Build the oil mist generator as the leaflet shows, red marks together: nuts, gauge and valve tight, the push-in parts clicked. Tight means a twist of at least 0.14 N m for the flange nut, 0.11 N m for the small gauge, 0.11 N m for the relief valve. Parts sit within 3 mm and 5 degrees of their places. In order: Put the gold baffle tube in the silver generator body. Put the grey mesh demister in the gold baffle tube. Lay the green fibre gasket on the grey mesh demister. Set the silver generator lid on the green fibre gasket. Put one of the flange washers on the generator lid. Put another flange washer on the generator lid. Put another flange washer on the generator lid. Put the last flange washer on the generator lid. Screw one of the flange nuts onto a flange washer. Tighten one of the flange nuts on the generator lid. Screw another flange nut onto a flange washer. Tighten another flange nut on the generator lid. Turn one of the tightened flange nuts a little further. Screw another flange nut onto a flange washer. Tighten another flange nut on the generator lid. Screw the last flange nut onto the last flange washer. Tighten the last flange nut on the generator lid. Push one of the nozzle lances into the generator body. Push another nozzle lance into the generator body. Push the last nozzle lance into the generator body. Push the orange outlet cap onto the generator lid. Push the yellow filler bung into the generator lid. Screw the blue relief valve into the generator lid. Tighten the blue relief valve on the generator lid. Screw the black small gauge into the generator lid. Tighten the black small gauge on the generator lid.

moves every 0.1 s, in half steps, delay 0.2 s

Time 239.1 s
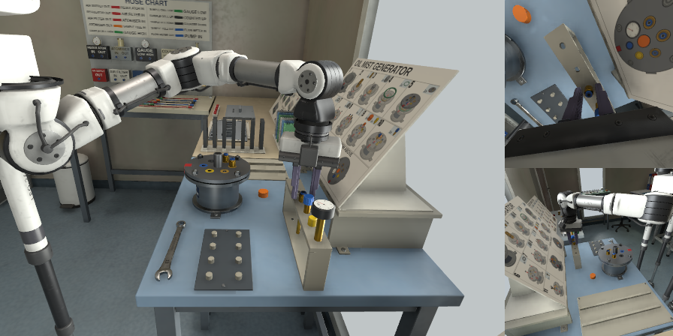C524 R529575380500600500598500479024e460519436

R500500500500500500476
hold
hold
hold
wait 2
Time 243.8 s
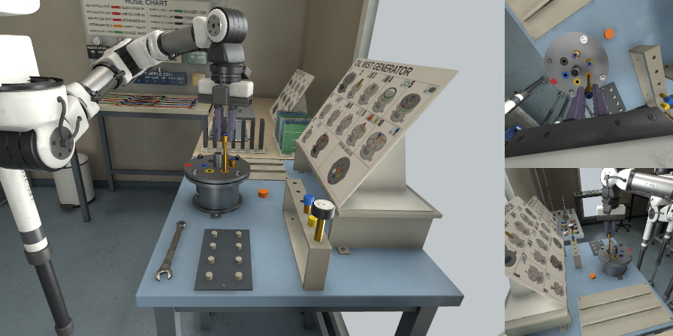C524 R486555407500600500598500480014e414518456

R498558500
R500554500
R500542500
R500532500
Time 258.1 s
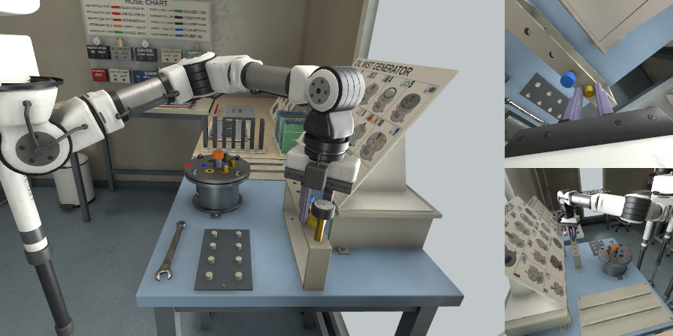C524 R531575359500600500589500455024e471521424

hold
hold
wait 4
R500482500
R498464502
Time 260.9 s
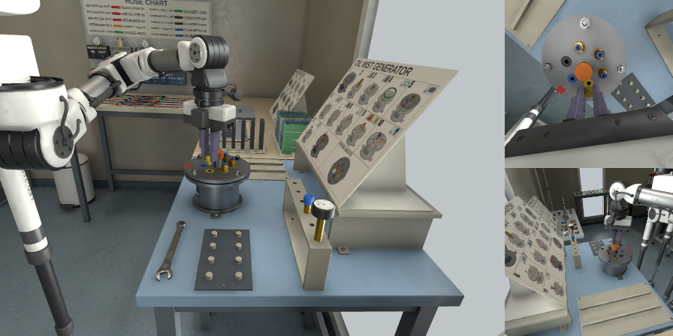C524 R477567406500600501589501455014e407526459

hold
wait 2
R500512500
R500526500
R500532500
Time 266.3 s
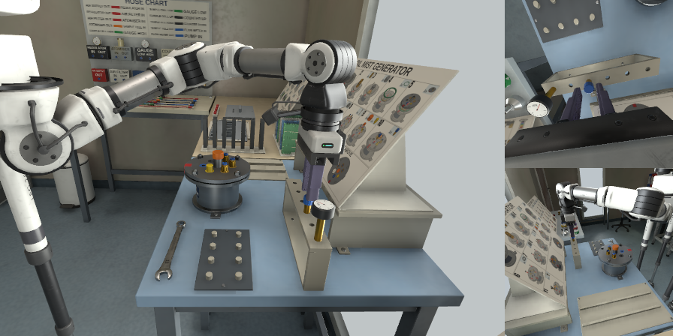C524 R530567369500600500494500600027e465516429

hold
hold
R500500500500500500473
hold
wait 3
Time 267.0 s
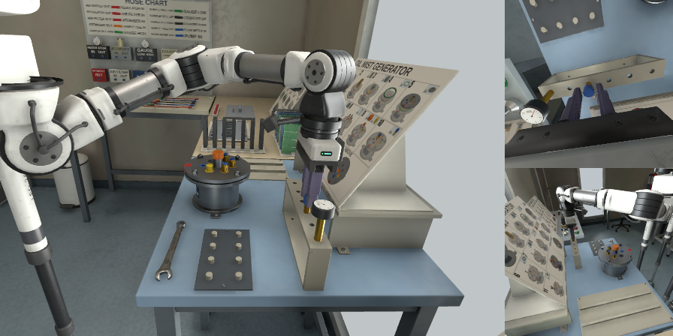C524 R530570369500600500494500600027e465518430

hold
hold
hold
R500482500
R498466502500498500500
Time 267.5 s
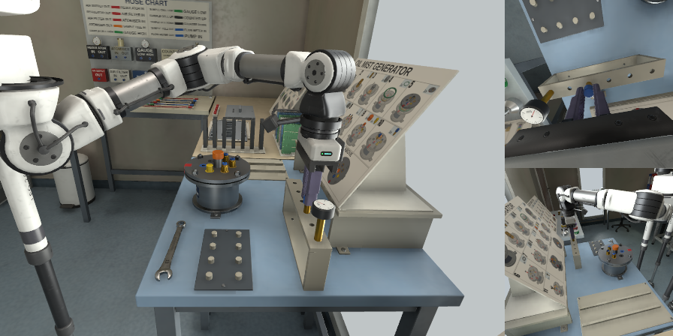C524 R530570369500600500494500600017e465518430

R488468510500486500500
R473478521500472500500
R453484538500452500500e457494539
R436484552500436500500e442504554
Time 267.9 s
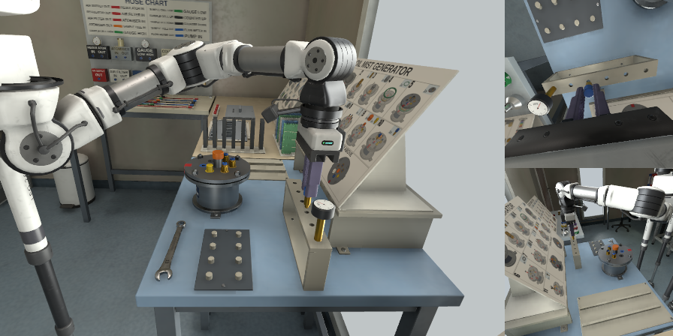C524 R529565370500600500490500600017e464515430

R426482559500424500500e426492555
R420480563500418502500e420494553
R418480563500416502500e416500551
R418482565500416502500e406492545
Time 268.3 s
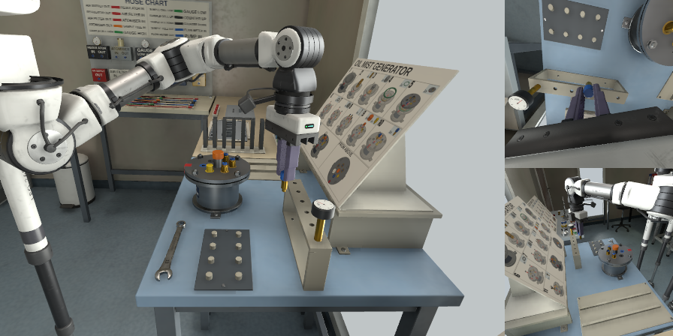C524 R517562380501600500449501586017e451514440

R420480565500416502500e395478536
R418480565500416502500e401496535
R418480565500416502500e399504531
R420482565500416502500e389492518
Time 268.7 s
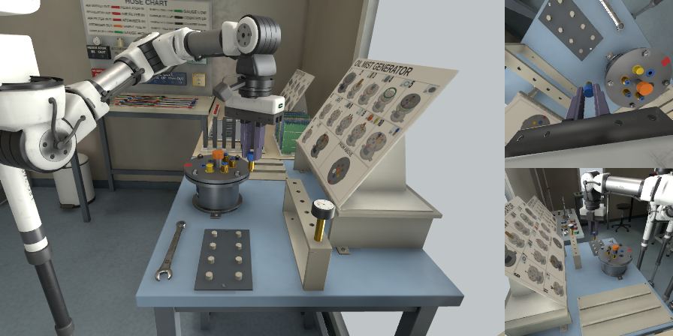C524 R499557393500600500409500541017e431512449

R420484565500414502500e380476504
R422492561500414502500e386490502
R438516550500424500500e416516507
R457540535500440500500e446528508
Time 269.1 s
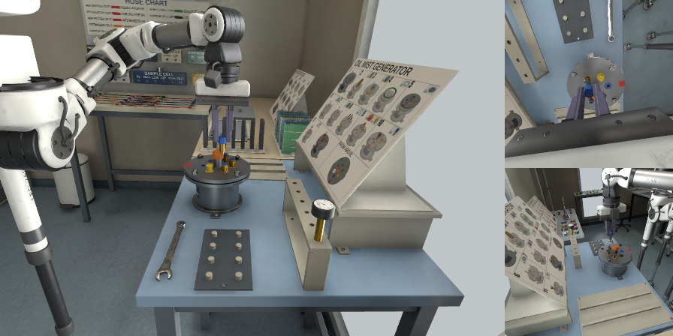C524 R482554406500600499402500481017e408510454

R477546517502460502500e468518507
R492538506502478502500
R498522502500492500500
hold
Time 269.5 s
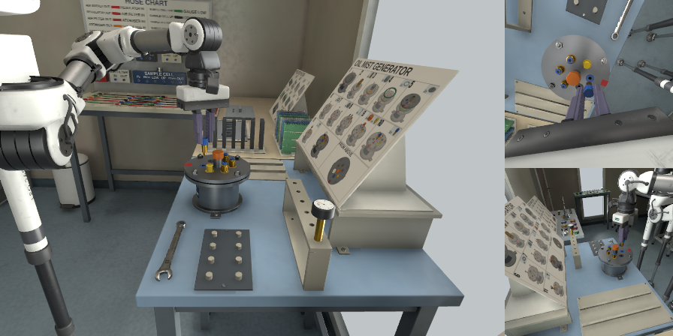C524 R472560414500600500420500440017e394514455

R500500500
hold
hold
hold
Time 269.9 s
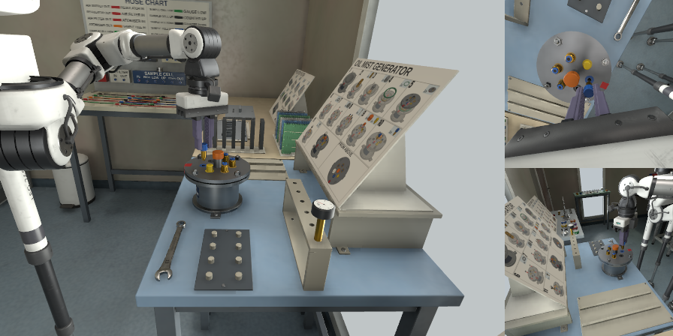C524 R472563414500600500422500437017e393514455

hold
R500508498
R498516496
R498518498
R500514500
R500512500
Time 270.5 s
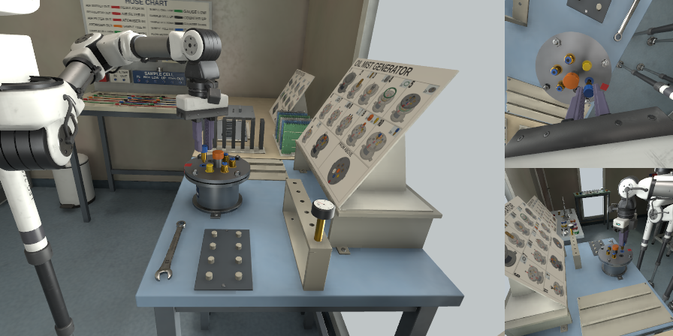C524 R472564413500600500422500437017e394515455

R500512500
R500508500
hold
hold
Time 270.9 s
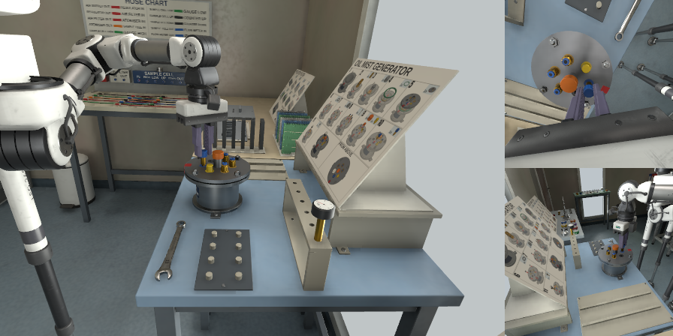C524 R472567414500600500422500437017e393516456

R500502500500544500500
R500502498500590500500
R500502498500610500500e523560521
R500502498500612500500e516532511
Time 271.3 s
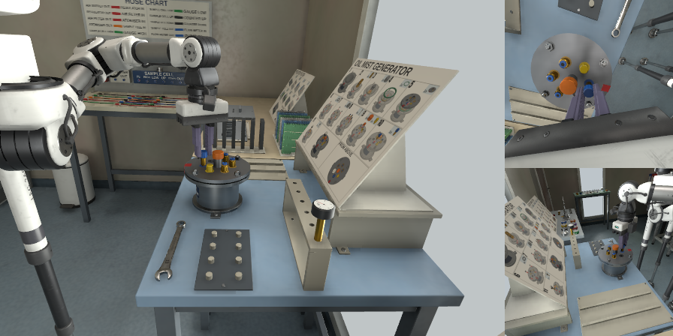C524 R472567414500600500411500454017e394517456

R500502498500614500500e508520506
R500502498500614500500e504504500
R500502498500614500500e504504500
R500502498500612500500e504498498
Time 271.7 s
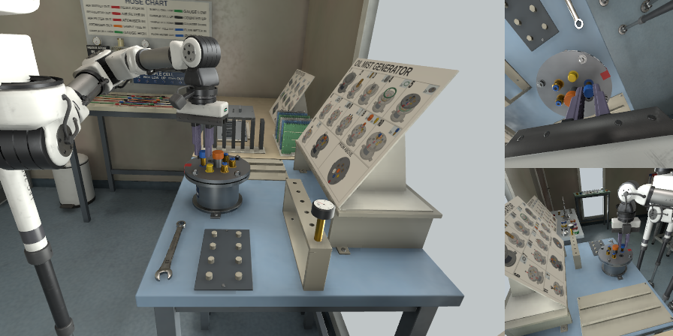C524 R472567414500600500406500533017e397525459

R500502498500612500500e500496498
R500502498500612500500e502502500
R500502498500614500500e500496498
R500502498500614500500e500500500
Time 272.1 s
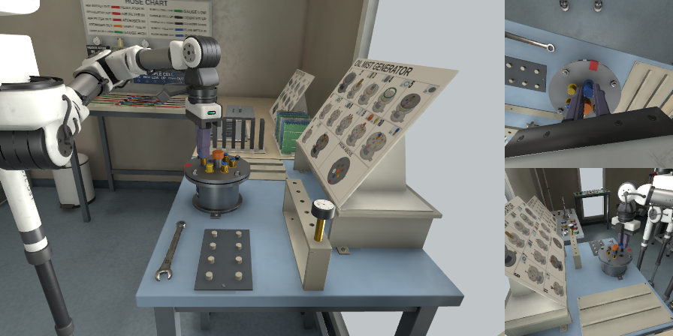C524 R472567414500600500458500591017e397525459

R500502498500612500500e500496498
R500502498500612500500e506510502
R500502498500612500500e504508502
R500502498500608500500e502502500
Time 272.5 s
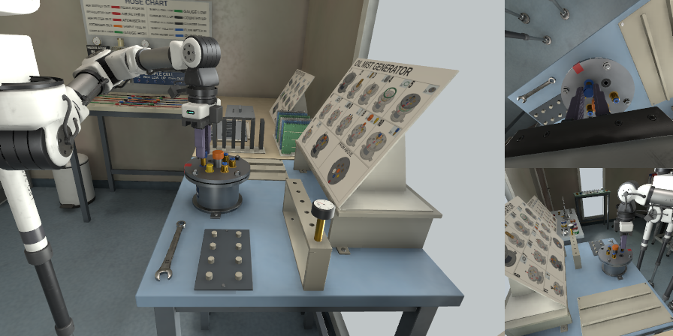C524 R472567414500600500537500593017e397525459

R500502498500584500500e496488496
R500502498500556500500
R500502498500540500500
R500502498500538500500e506510502
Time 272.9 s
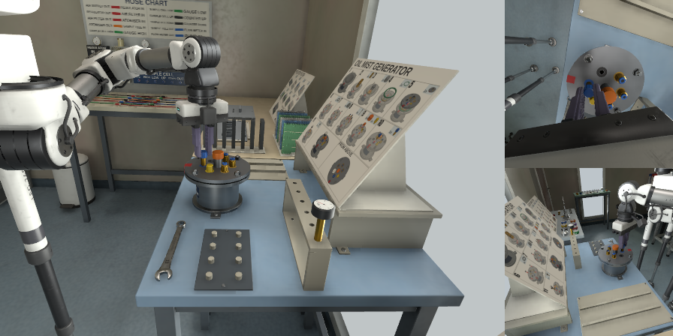C524 R472567414500600500587500549017e397525459

R500502498500538500500e500496498
R500502498500542500500e496486496
R500502498500566500500e498498500
R500502498500594500500e502502500
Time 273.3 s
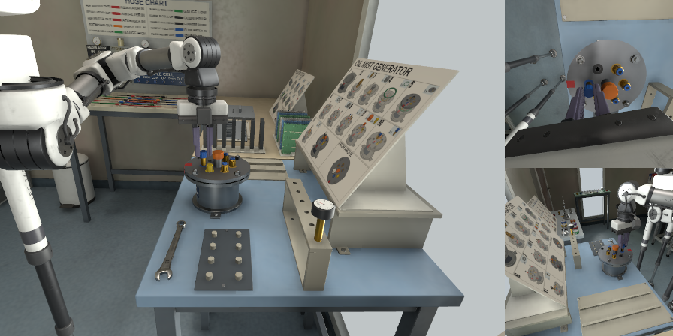C524 R472567414500600500597500523017e397525459

R500502498500610500500e502498498
R500502498500612500500e502502500
R500502498500612500500e498494498
R500502498500612500500e504508502
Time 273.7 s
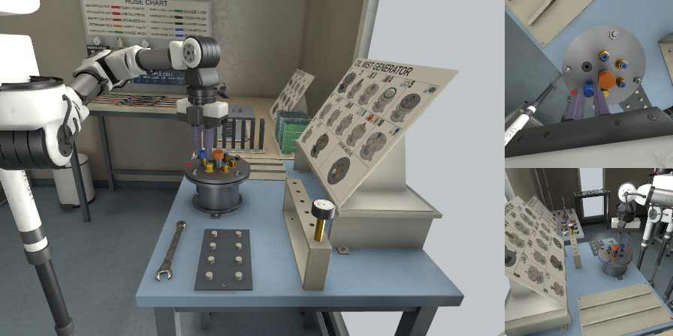C524 R472567414500600500590500457017e396525459

R500502498500612500500e502506502
R500502498500612500500e508516504
R500502498500612500500
R500502498500606500510
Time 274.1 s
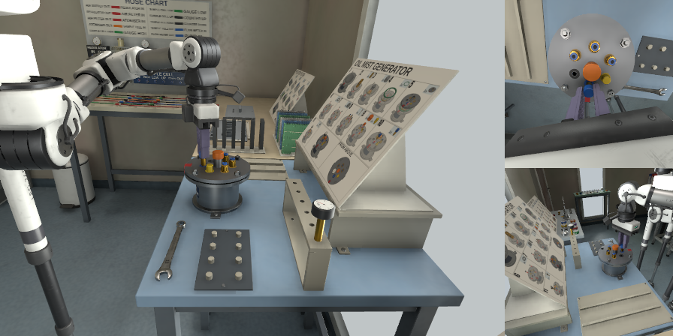C524 R472567414500600500531500405017e397525459

R500502498500568500507
hold
R500500500500504500500
R500498500500492500500
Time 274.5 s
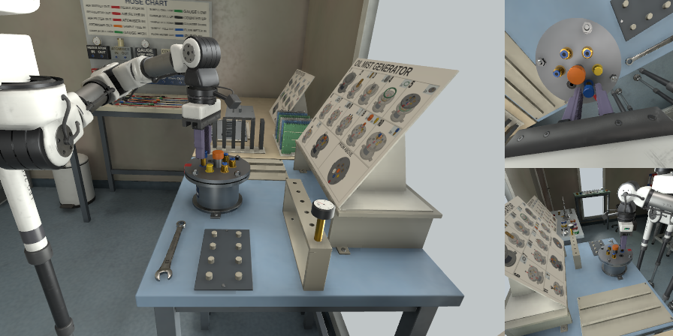C524 R472567413500600500472500404027e400533461

R500492500500452500500e488468494
R500486500500410500500e478444487
R498482500500388500500e475432481
R500482500500384500500e475432479
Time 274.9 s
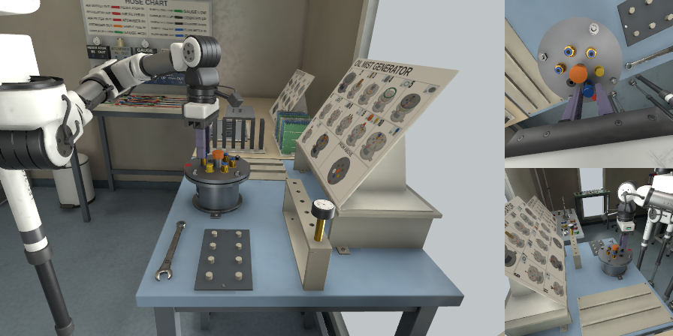C524 R472566413500600500494500400024e399531461

R500488502500384500500e475434475
R500496500500384500500e485458483
R500500500500384500500e492480492
R500500500500384500500e498494498
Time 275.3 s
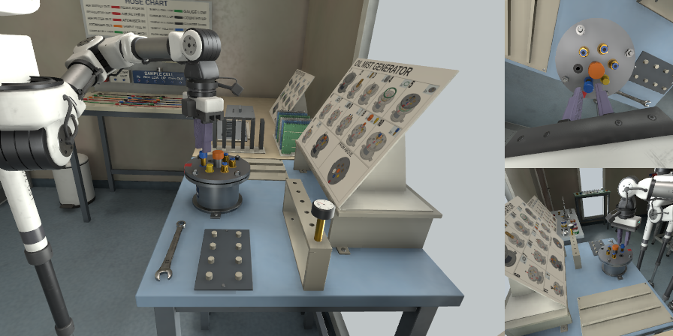C524 R472564413500600500570500429024e394516456

R500500500500384500500e498506504
R500500500500384498500e500504502
R500500500500384500500e500500500
R500500500500384500500e502504502
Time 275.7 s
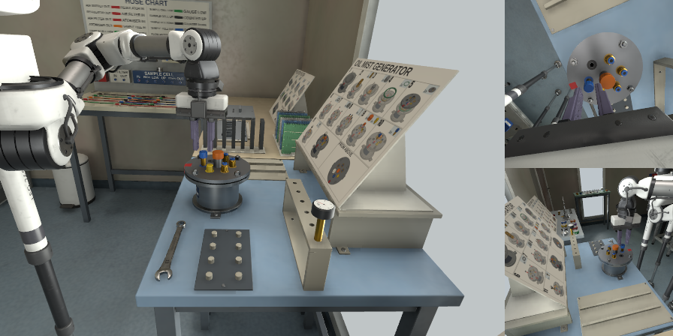C524 R472564413500600500600500505024e394514455

R500500500500384500500e498496498
R500500500500384500500e498492496
R500500500500384500500e500500500
R500502500500384500500e500502500
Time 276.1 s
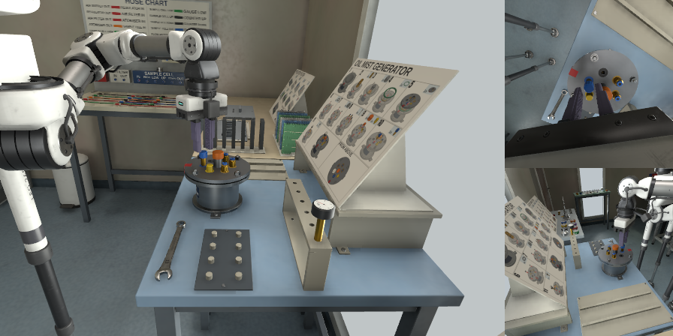C524 R472564413500600500563500578024e394514455

R500508500500384500500e500502500
R500514500502382500500e504508504
R500518500502382500500e502512506
R500518500500392500500e500510504
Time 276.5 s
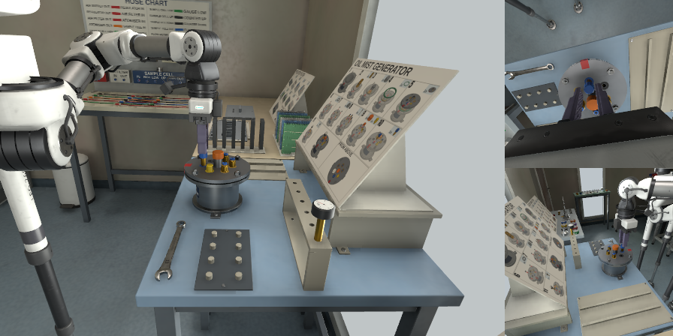C524 R472565413499600500484500599024e393514455

R500510500500432500500e498504502
R500502500500474500476
hold
R500500500
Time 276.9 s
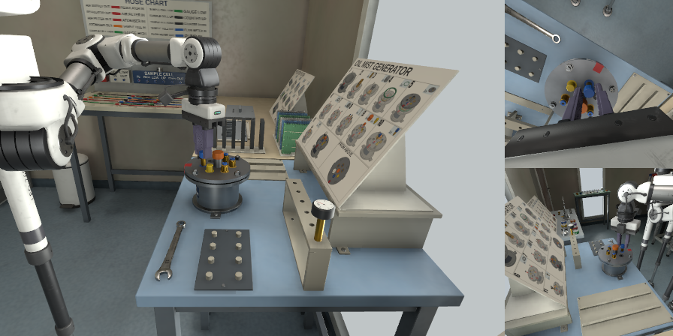C524 R472567413499600500429499570024e394516456

hold
hold
hold
R500500500500546500500
R500500500500594500500
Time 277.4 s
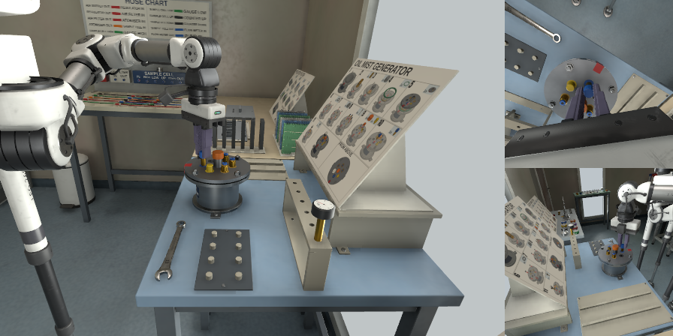C524 R472567413499600500429499570017e394515456

R500500498500614500500
R500500498498616500500e512532510
R500500498498616500500e506518506
R500500498500616500500e500504502
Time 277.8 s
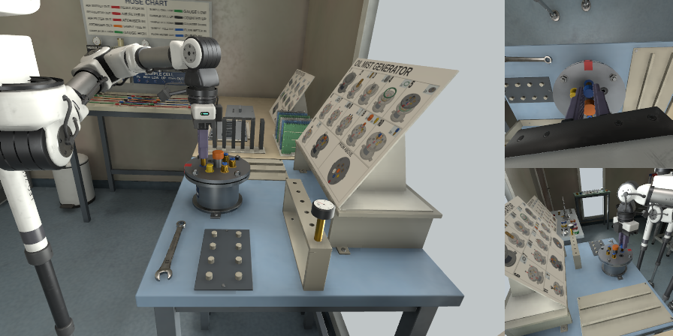C524 R472567414499600501484499599017e396523458

R500500498498616500500e500502500
R500500498498618500500e502504500
R500500498500618500500e500500500
R500502498498616500500e504506500
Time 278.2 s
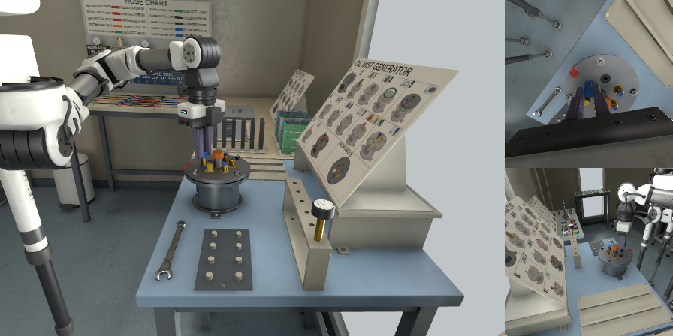C524 R472567414500600501563500577017e397525459

R500502496498616502500e500498500
R500502496500616502500e504500500
R500502496500616502500e504500500
R500502496500618502500e500492498
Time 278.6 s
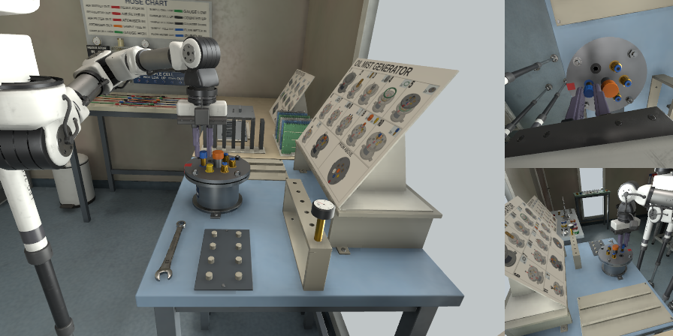C524 R472567414500600501600500504017e397525459

R500502496498618502500e500502502
R498502498500616502500e500500500
R498502498500616502500e500498500
R498502498500616502500e502500500
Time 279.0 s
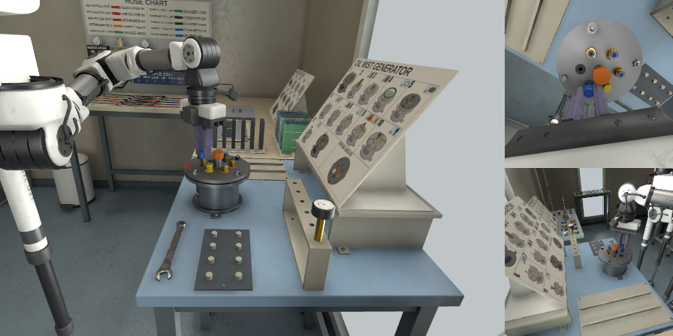C524 R472567414500600500569500428017e397525459

R498502496500618502500
R498502498500610502510
R498502498500570502507e516528507
hold
